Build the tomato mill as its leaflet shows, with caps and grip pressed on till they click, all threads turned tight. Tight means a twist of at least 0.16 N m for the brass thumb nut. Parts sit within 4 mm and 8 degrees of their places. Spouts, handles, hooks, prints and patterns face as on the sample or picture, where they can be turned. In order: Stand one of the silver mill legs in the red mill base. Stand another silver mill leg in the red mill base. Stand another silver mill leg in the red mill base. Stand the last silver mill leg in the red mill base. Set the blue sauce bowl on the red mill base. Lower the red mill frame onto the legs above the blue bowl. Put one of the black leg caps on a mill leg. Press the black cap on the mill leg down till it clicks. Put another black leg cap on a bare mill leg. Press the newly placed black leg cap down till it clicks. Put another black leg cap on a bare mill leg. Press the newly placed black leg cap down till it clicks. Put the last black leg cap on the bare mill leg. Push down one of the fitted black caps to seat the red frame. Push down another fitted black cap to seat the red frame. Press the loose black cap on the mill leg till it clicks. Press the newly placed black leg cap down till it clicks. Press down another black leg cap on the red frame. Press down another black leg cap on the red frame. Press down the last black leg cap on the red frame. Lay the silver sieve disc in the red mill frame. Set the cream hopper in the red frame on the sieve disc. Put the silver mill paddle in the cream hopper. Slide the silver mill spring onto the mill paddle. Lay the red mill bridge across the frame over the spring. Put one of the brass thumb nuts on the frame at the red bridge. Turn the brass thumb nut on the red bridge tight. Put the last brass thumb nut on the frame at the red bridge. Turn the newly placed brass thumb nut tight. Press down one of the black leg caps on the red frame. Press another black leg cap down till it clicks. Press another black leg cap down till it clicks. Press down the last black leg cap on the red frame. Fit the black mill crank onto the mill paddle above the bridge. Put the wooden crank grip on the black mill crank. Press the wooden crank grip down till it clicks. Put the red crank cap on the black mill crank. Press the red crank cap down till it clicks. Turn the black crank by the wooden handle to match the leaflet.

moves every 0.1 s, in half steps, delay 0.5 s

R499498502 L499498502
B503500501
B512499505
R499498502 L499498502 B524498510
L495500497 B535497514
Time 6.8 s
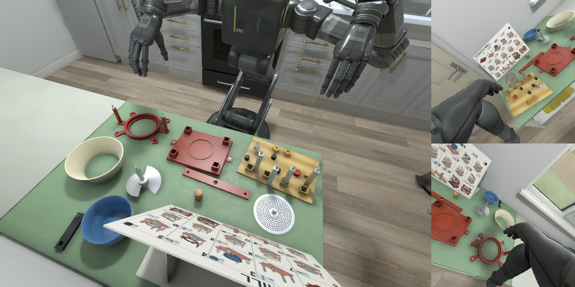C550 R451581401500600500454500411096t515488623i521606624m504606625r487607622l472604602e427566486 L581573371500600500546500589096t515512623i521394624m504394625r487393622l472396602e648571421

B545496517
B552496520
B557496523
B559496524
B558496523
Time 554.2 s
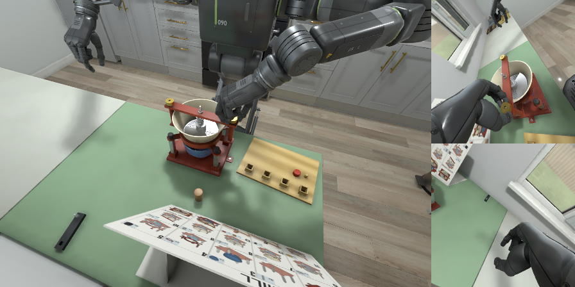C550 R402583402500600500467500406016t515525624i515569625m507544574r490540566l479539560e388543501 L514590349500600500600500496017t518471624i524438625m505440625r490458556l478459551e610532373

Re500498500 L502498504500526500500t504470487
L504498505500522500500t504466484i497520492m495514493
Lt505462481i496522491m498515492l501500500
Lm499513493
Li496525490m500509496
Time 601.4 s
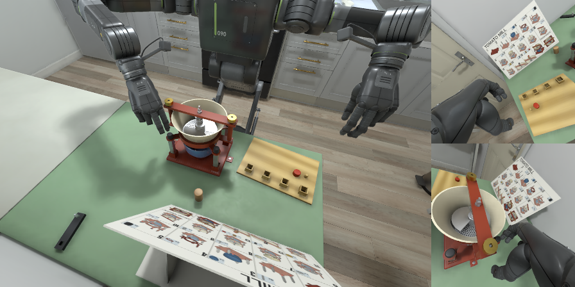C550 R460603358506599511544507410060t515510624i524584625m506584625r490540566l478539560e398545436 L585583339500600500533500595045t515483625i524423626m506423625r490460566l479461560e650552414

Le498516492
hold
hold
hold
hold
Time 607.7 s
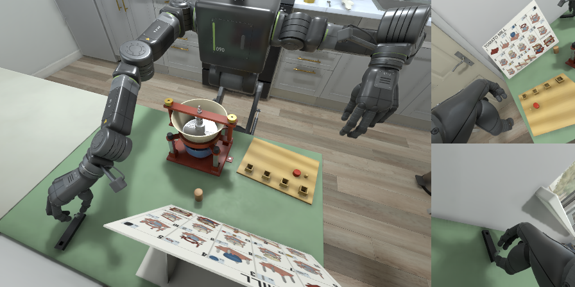C550 R409631297476595481426469440019t515530624i524564625m506564625r490540566l479539560e436576399 L585583339500600500533500595045t515483625i524423626m506423625r490460566l479461560e648564410

R497496505500460500500
R496498507500462500500
R497498505500464500500
R497498505500468500500
R498496503498474499500
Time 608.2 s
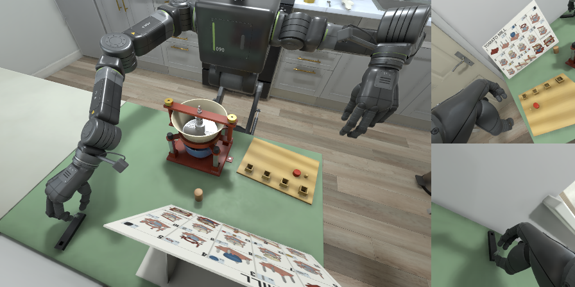C550 R409631297483595474448469421019t515530624i524564625m506564625r490540566l479539560e421574407 L585583339500600500533500595045t515483625i524423626m506423625r490460566l479461560e648564410

R498496503498482499500
hold
hold
hold
hold
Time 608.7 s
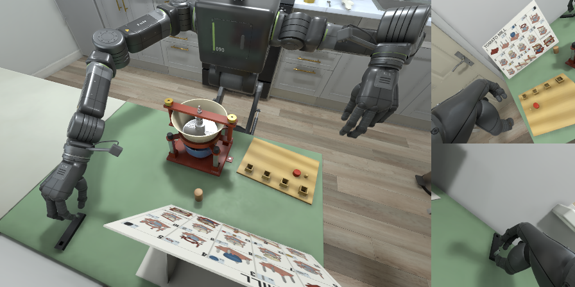C550 R409631298491595470475469409019t515530624i524564625m506564625r490540566l479539560e415574411 L585583339500600500533500595045t515483625i524423626m506423625r490460566l479461560e648564410

hold
R498496503
hold
hold
R501496503
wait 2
R499510502
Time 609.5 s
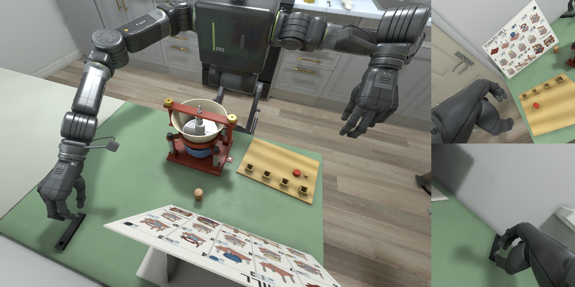C550 R409630298494595469482468407019t515530624i524564625m506564625r490540566l479539560e414574412 L585583339500600500533500595045t515483625i524423626m506423625r490460566l479461560e648564410

R497522501503500499500
R500528504
R501522510e502504501
R502512520
R501502529
R499498541
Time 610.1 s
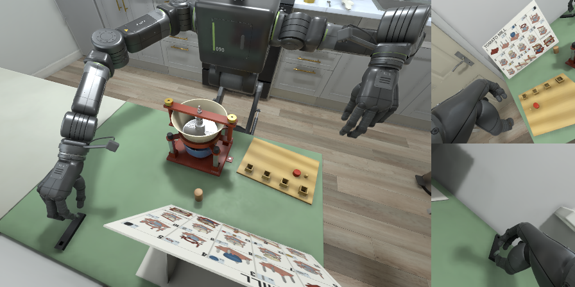C550 R409631298494595469482468407019t515530624i524564625m506564625r490540566l479539560e414574412 L585583339500600500533500595045t515483625i524423626m506423625r490460566l479461560e648564410

R494498548503500499500
R484498553505500499500
R478496557508500498500
R473496561508500498500e460480544
R473496561508500498500e463478546
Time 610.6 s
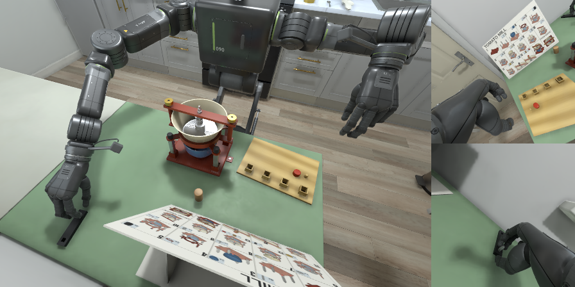C550 R409635302494595470482469407019t515530624i524564625m506564625r490540566l479539560e412575414 L585583339500600500533500595045t515483625i524423626m506423625r490460566l479461560e648564410

R473496561508500498500e466482545
R473496561508500498500e468484546
R473496561508500498500
R473498561508500498500
R473496561508500498500
